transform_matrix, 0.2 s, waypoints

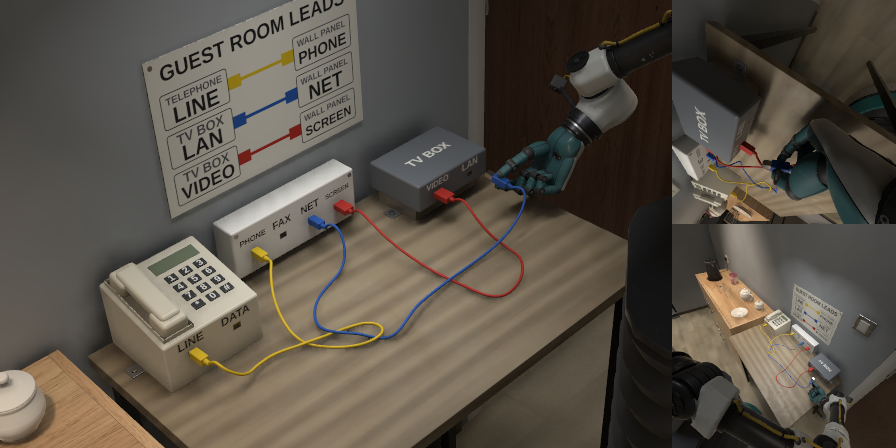R 351 -471 77, 73 69 2, 9 -8 -99, 2, tips 16 34 123, 17 58 125, 6 45 63, -10 43 56, -22 42 51. Base. Camera 199 1050 1070, 23 -78 -57, -97 -24 -7
matrix: 0.680 0.093 0.727 0.351 -0.723 -0.076 0.687 -0.471 0.120 -0.993 0.016 0.077; gripper: 0.002; thumb: 0.016 0.034 0.123; index: 0.017 0.058 0.125; middle: 0.006 0.045 0.063; ring: -0.010 0.043 0.056; little: -0.022 0.042 0.051
base: 0.000 0.000 0.000

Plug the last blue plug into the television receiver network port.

matrix: 0.550 -0.014 0.835 0.357 -0.835 0.001 0.550 -0.485 -0.009 -1.000 -0.012 0.069; gripper: 0.000; thumb: 0.016 0.044 0.121; index: 0.018 0.047 0.122; ring: -0.010 0.044 0.055; little: -0.021 0.041 0.051
base: 0.000 0.000 -0.001
